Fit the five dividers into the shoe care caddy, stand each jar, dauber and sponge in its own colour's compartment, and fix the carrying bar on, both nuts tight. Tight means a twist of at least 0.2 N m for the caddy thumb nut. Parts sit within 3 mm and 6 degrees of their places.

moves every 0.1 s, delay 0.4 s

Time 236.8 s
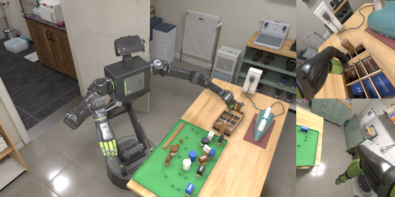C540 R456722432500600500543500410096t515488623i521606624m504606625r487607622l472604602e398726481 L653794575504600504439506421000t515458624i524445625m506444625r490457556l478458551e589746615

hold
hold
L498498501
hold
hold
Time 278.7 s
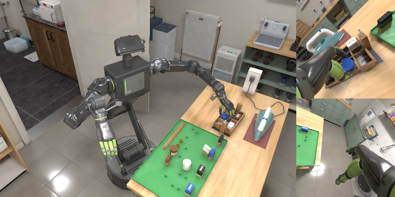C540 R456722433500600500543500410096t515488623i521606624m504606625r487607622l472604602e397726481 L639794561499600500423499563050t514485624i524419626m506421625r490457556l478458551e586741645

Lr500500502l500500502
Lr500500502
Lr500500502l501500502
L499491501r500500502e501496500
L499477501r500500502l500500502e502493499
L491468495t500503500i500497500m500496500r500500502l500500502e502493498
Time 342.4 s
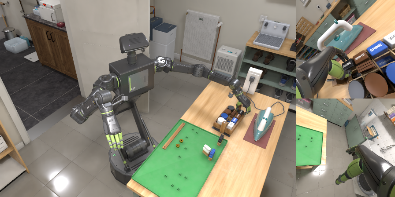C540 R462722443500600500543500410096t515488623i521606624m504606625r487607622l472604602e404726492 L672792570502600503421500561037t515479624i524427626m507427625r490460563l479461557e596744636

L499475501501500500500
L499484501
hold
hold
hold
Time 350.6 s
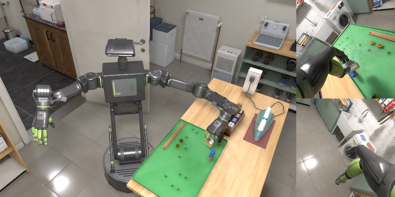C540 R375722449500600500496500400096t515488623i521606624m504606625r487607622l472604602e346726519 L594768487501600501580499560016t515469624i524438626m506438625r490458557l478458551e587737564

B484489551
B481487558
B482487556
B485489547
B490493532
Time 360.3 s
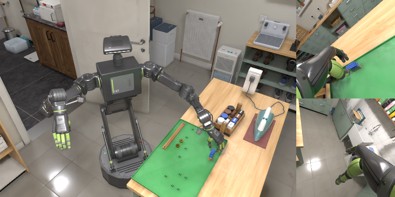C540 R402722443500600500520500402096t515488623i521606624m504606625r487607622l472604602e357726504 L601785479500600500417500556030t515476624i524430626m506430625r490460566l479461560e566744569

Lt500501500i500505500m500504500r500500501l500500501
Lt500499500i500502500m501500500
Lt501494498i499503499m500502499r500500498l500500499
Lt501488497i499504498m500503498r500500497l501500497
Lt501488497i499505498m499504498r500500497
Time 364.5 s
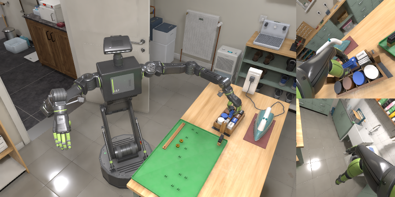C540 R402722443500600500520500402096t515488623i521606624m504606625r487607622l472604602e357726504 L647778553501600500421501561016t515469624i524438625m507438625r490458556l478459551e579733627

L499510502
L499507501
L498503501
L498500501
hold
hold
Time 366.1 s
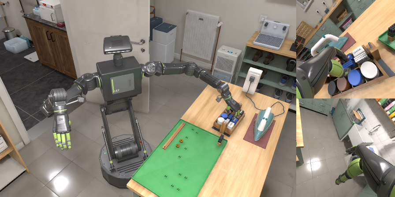C540 R402722443500600500520500402096t515488623i521606624m504606625r487607622l472604602e357726504 L647789554503600502421501561017t515470624i524438626m506437625r490457556l478459551e579734628

Lr500501504l500501503
Lt500501500l501502506
Lr500501505
Ll500500503
Lr500500504l500500502
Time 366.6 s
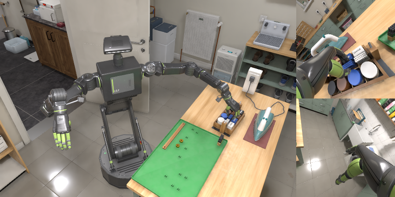C540 R402722443500600500520500402096t515488623i521606624m504606625r487607622l472604602e357726504 L647789554503600502421501561023t515472624i524434626m506434625r490459558l478459552e579734628

Lr500500502l500500502
L499496500t500503500i500497500m500497500r500500502
L498485498
L495472495e502493497
L489465485500499500500
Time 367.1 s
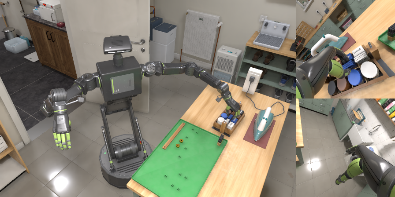C540 R402722443500600500520500402096t515488623i521606624m504606625r487607622l472604602e357726504 L647789554503600502421501561025t515473624i524434625m506433625r490460565l478461558e579734628

L483465475
L478475466500499501500
L476485461
L474494458499498501500
L474498457499498501500
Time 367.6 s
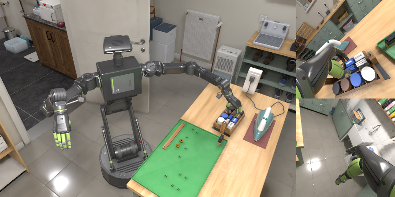C540 R402722443500600500520500402096t515488623i521606624m504606625r487607622l472604602e357726504 L643775547503600502421501561030t514476624i524431626m506430625r490460566l478460559e579733624

L474501458500499501500
L474503458500499501500
L475509460499498501500
L478516464
L485522475
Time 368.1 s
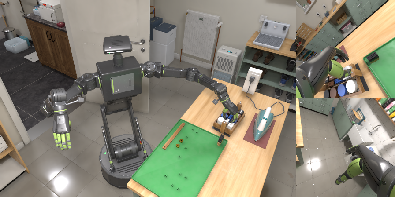C540 R402722443500600500521500402096t515488623i521606624m504606625r487607622l472604602e357726504 L630772524501600502419500558030t514476624i524431626m506430625r490460566l478460559e580738607

L492524488e497507490
L496514497
L499503501499499500500
hold
L500499501500500500500
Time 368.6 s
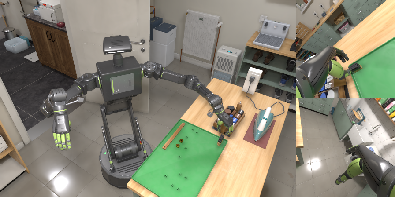C540 R402722442500600500520500402096t515488623i521606624m504606625r487607622l472604602e357726504 L620782507500600501418499557030t514476624i524431626m506430625r490460566l478460559e577743594

hold
L499500500
L499507500
L499516500t501495500i500506500m500506500
L500519500m500510500
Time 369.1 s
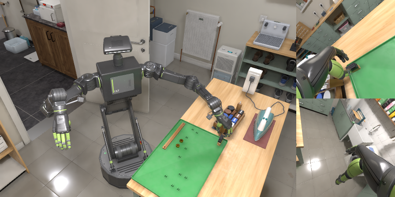C540 R402722443500600500520500402096t515488623i521606624m504606625r487607622l472604602e357726504 L620783507500600501417499557030t514476624i524431626m506430625r490460566l478460559e577743594

L500517501t500495500i500506500m500505500
L499509501t500496500i500506500m500505500
Lt500501500i500502500m500501500
Lt500497499i499502499m500503499
Lt501492497i499503498m500504498r500500497l501500498
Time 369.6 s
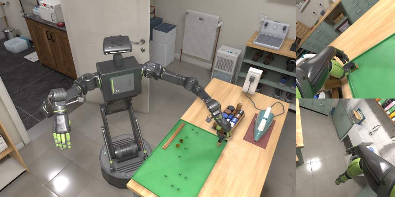C540 R402722443500600500520500402096t515488623i521606624m504606625r487607622l472604602e357726504 L620791507500600501418499557019t515471624i524437626m506438625r490460566l478460559e576746594

Lt501488497i499504498m500505498
Lr500500497l501500497
Li499505499r500500497
Lm499505498l501500498
L500497501r500500497l500500498
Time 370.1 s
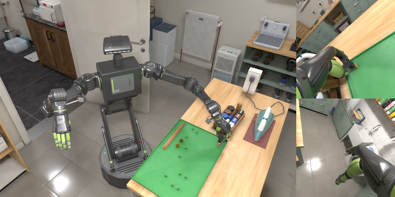C540 R402722443500600500520500402096t515488623i521606624m504606625r487607622l472604602e357726504 L620791507500600501418499557016t515470624i524439625m507439625r490460564l479460558e576746594

L500488501l500500498
L499477501r500499497l500500498
L499464501
L499454501r500499498l500499498
L499448501
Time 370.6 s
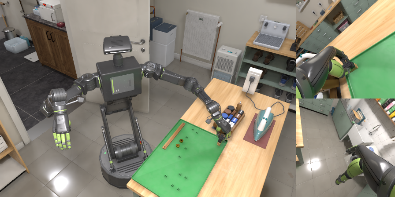C540 R402722443500600500520500402096t515488623i521606624m504606625r487607622l472604602e357726504 L620790507500600501418499557016t515470624i523439625m506439625r490460560l479460554e576746594

L499447501
L499452501r500499499l500499499e500478491
L499462501e499483491
L499478501e499490494
L499493501t500491498r499499499e499497498
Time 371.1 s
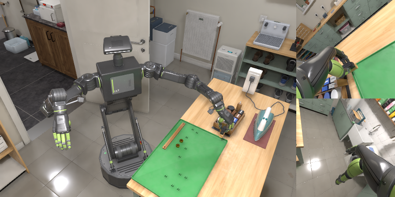C540 R402722443500600500520500402096t515488623i521606624m504606625r487607622l472604602e357726504 L620765506500600500417500556016t515470624i523439625m506439625r490459557l478459552e577738591

Le499501499
hold
L499499501
hold
B496505500
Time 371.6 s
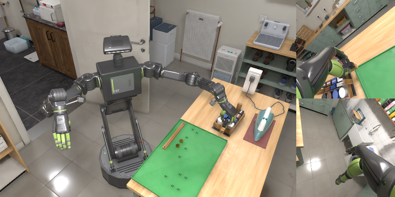C540 R402722443500600500521500402096t515488623i521606624m504606625r487607622l472604602e357726504 L620755506500600501417500556016t515470624i523439625m506439625r490458556l478458551e577733589

B490514500
B484524500
B478533500
B472540500
B468546499
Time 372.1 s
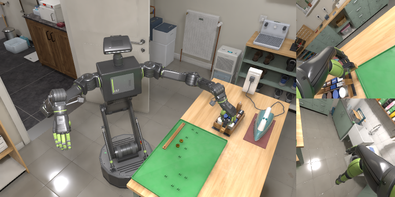C540 R403723444500600501520501402096t515488623i521606624m504606625r487607622l472604602e359726507 L621755508500600501418500557016t515470624i523439625m506439625r490458556l478458551e579733592

B465550499
B464552499
B464552500
B465550500
B467547500
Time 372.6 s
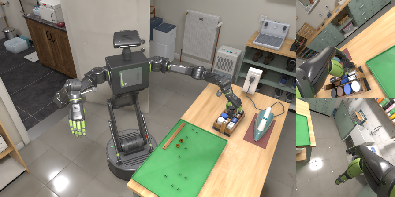C540 R417722466500600500520500402096t515488623i521606624m504606625r487607622l472604602e370726524 L635755529500600501417500556016t515470624i523439625m506439625r490458556l478458551e591733610

B471542499
B476536499
B481527500
B488517500
B495508500
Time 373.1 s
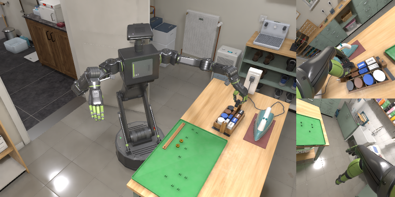C540 R436722494500600500520500402096t515488623i521606624m504606625r487607622l472604602e389726552 L654755557500600500418500557016t515470624i523439625m506439625r490458556l478458551e609733637

hold
hold
hold
hold
hold
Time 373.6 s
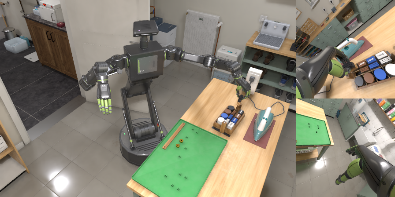C540 R443722504500600500520500402096t515488623i521606624m504606625r487607622l472604602e398726566 L661755567500600501418500557016t515470624i523439625m506439625r490458556l478458551e618733650

hold
hold
hold
hold
L502508509500503500500
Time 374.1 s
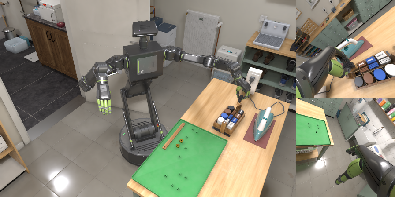C540 R443722504500600500520500402096t515488623i521606624m504606625r487607622l472604602e398726565 L661755567500600501418500557016t515470624i523439625m506439625r490458556l478458551e618733650

L505520517500506499500
L507533517500506499500
L505541512500505500500
L503540507500503500500
L500531503
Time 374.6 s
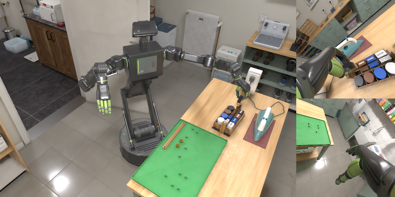C540 R442722504500600500520500402096t515488623i521606624m504606625r487607622l472604602e398726566 L662760570501600501420500560016t515470624i523439625m506439625r490458556l478458551e619735655

L499516501
L499504501
hold
hold
hold
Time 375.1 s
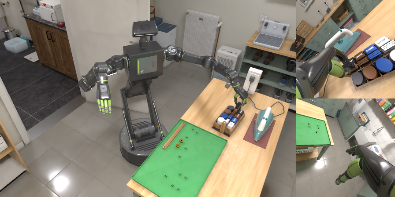C540 R443722504500600500520500402096t515488623i521606624m504606625r487607622l472604602e398726565 L663778574500600501423500564016t515470624i523439625m506439625r490458556l478458551e620741661

hold
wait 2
L500503501t500490497i500504499m500506498r500499500
L499507501
L499508501
L499507501
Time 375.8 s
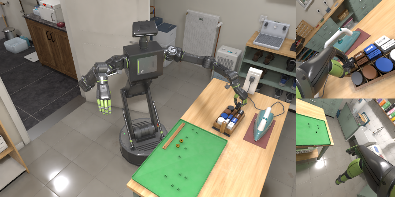C540 R443722504500600500520500402096t515488623i521606624m504606625r487607622l472604602e398726565 L664778574500600501423500564016t515470624i523439625m506439625r490458556l478458551e620741661

hold
L499500501
hold
hold
L499504501
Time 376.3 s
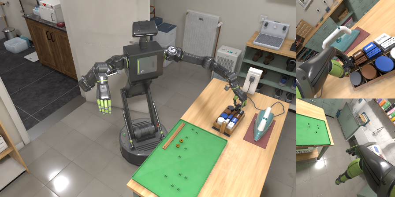C540 R443722504500600500520500402096t515488623i521606624m504606625r487607622l472604602e398726565 L664782574500600501423500564016t514470624i524439625m506439625r490457556l478458551e619743662

L499510500501500499500
L499513500
L499512501t500493498i499503499m500505498
L499507501t500498500i500501500m500502500
Lt500501500i500499500m500499500
Lt500503500i500497500m500497500
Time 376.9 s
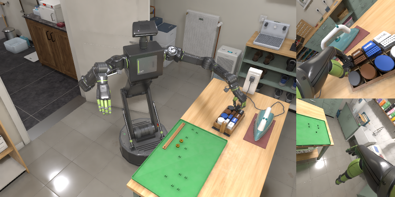C540 R443722504500600500520500402096t515488623i521606624m504606625r487607622l472604602e398726565 L663786574501600502423500564016t514470624i524439625m506439625r490457556l478458551e619744662

Lt500503500i500496500m500496500
hold
Lt501500500i500497500m500497500r500502503l500500502
Lr500503504l500501503
Lr500502507l501503504
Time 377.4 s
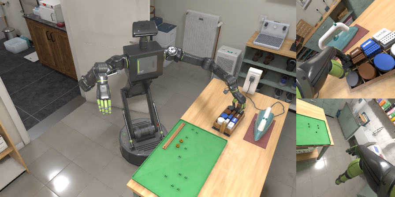C540 R443722504500600500520500402096t515488623i521606624m504606625r487607622l472604602e398726565 L663788574501600502423500564022t514473624i524436625m506436626r490457556l478458551e619745662

Ll501502505
Lr500500504l500500503
Ll500499503
Lr500500502l500500502
L499497501t500505500i500496500m500496499r500500502
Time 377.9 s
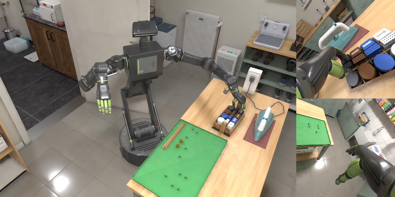C540 R443722504500600500520500402096t515488623i521606624m504606625r487607622l472604602e398726565 L663788574501600502423500564025t515473624i524433625m506433626r490460563l479461556e619745662

L495486499
L489475497l501500501
L475475491e501492495
L461482485500499500500
L453491482
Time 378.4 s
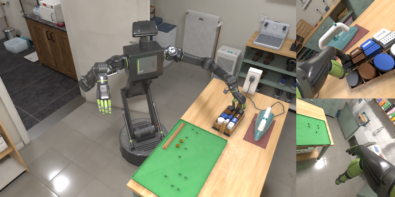C540 R443722504500600500520500402096t515488623i521606624m504606625r487607622l472604602e398726565 L663788574501600502423499564029t515475624i524431625m506431625r490460566l478461559e619745662

L452498481499499499500
L452502481
L453503482500499500500
L453504482
L452503481500499500500e490505474
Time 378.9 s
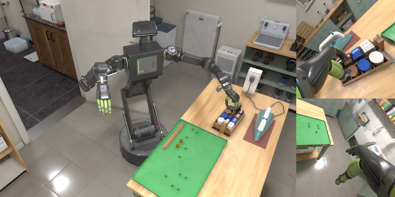C540 R442722504500600500520500402096t515488623i521606624m504606625r487607622l472604602e398726565 L645779566502600501423501563033t515478624i524429625m506429625r490460566l479461560e619743658

L452503481499499500500
L453503482499499500500
L452504482500499500500
L453503481500499500500
L453503481500499500500
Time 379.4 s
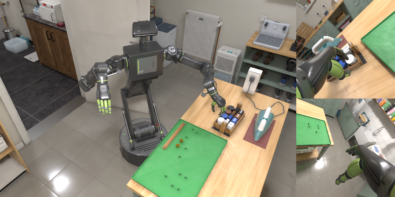C540 R442722504500600500520500402096t515488623i521606624m504606625r487607622l472604602e398726565 L616781554503600500421502561034t515478624i524429625m506429625r490460566l479461560e614747644

L453503482500499500500
L453503482500499500500e474502469
L453503482499499500500e472500469
L453504482499499500500e469502470
L453504482500499500500e466502471
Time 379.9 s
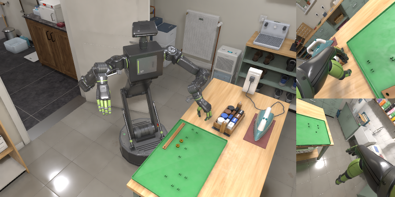C540 R442722504500600500520500402096t515488623i521606624m504606625r487607622l472604602e398726565 L590783543503600500420503560034t515478624i524429625m506429625r490460566l479461560e602752627

L453503483500499500500e464500472
L454505483499499500500e462500475
L456511483499499500500e460502478
L460517485e462503482
L472523491
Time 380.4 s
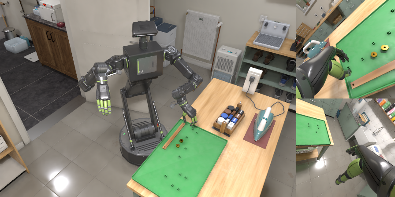C540 R442722504500600500520500402096t515488623i521606624m504606625r487607622l472604602e398726566 L566785533504600499419504558034t515478624i524429625m506429625r490460566l479461560e589752613

L486524496499499500500
L496515499
hold
L501499502500501500500
L500499502
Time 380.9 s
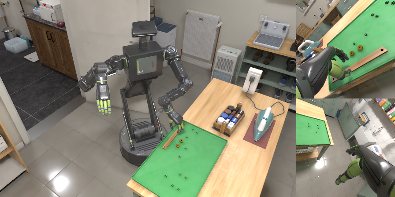C540 R442722504500600500520500402096t515488623i521606624m504606625r487607622l472604602e398726565 L545794525504600499418504557034t515478624i524429625m506429625r490460566l479461560e570754603

hold
hold
hold
hold
L502499502
hold
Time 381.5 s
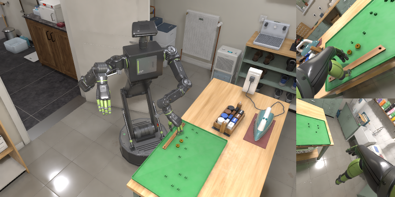C540 R442722504500600500520500402096t515488623i521606624m504606625r487607622l472604602e398726565 L545797525504600498418505557034t515478624i524429625m506429625r490460566l479461560e568756603

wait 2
L501508501
L502516501499500500500
L502518501
L502514501
L500508501
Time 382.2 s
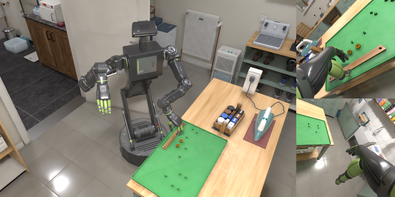C540 R442722504500600500520500402096t515488623i521606624m504606625r487607622l472604602e398726565 L545797525504600498418505557034t515478624i524429625m506429625r490460566l479461560e568756603

hold
Lt501490501i500505500m500510501
hold
Lt501495500i500505500m500505500
Lt501492499i500506500m500499499
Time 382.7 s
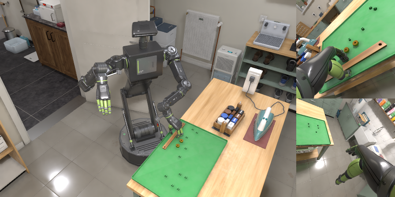C540 R442722504500600500520500402096t515488623i521606624m504606625r487607622l472604602e398726565 L546804525504600497418505557033t514477624i524429625m506429625r490460566l479461560e567760605

Lt501495499i500501500m500502499
Lt502487497i499502499m500506498r500500499l500500499
Lt503481495i499505498m499509498r500500497l500500497
Lt503476493i499507498m499510497
Lm499510496r500500497l501500497
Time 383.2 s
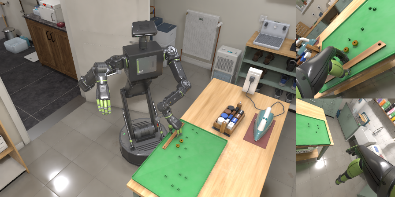C540 R442722504500600500520500402096t515488623i521606624m504606625r487607622l472604602e398726565 L545804525504600497418505557024t514475625i524436626m506436625r490460566l479461560e567759605

Li499506498r500500497
Ll501499498
Lr500500497l500500498
Ll500500498
L505494502r500499497l500500498
L508479503
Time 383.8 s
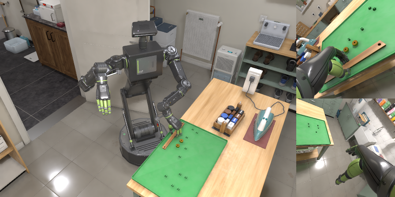C540 R442722504500600500520500402096t515488623i521606624m504606625r487607622l472604602e398726565 L545804525504600497418504557019t514472625i523438625m506439625r490460561l479460555e567759605

L516466506t502479493r500499498l500499498
L528462511e527484505
L539466514500501500500t501479494i499507498r500499498l500499499e535485511
L546474516500502500500e537490517
L550482517500502500500e536494521
L551486517t501480494r499499499l500499499e534495524
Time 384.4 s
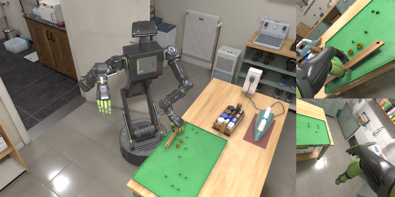C540 R442722504500600500520500402096t515488623i521606624m504606625r487607622l472604602e398726565 L549797526504600497418505557019t515471625i523437625m506438625r490459558l479460552e571757605

L551488517500501500500e532495525
L550489518500502500500e530494526
L551488518e528493527
L551488518500501500500t500481494r500499500e525492527
L551488517500502500500e522492527
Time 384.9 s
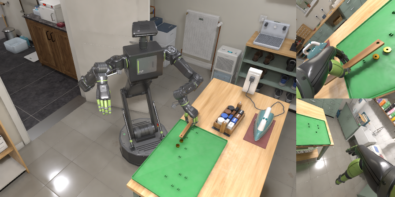C540 R442722504500600500520500402096t515488623i521606624m504606625r487607622l472604602e398726565 L574784534504600497419505559019t515471625i523437625m506438625r490458556l478459551e592752615

L552489517e520492527
L552489518500501500500e518492527
L551488518e515491524
L550488517499501500500
L550489517499502500500
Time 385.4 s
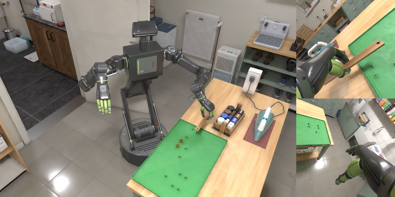C540 R442722504500600500520500402096t515488623i521606624m504606625r487607622l472604602e398726566 L605778544504600498422505562019t514471625i523437625m506438625r490457556l478458550e609747634

L551489517500502500500
L551488517
L544492516500501499500
L533500513499501499500
L520504508
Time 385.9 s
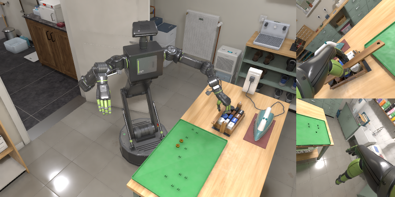C540 R442722504500600500520500402096t515488623i521606624m504606625r487607622l472604602e398726566 L633773553503600497423504564019t514471625i523437625m506438625r490457556l478458550e616742647

L508502504500500500500
hold
hold
hold
hold
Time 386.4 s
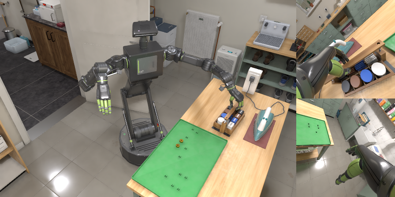C540 R443722504500600500520500402096t515488623i521606624m504606625r487607622l472604602e398726566 L652772559503600497424504565019t514471625i523437625m506438625r490457556l478458550e617741651

Lt499481494m500511495
L498499500
hold
hold
hold
